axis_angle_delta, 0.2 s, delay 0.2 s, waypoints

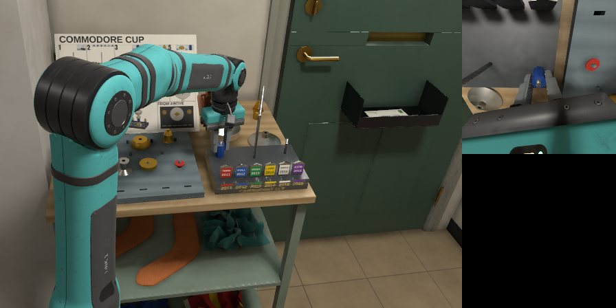R 610 -217 851, 0 0 -100, -48 88 0, 24. Camera -502 -244 1590, 82 0 -57, 5 -100 8

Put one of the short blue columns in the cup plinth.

position: -0.1 0.0 -0.3; rotation: -0.10 -0.43 0.90 0.3; gripper: 0.0
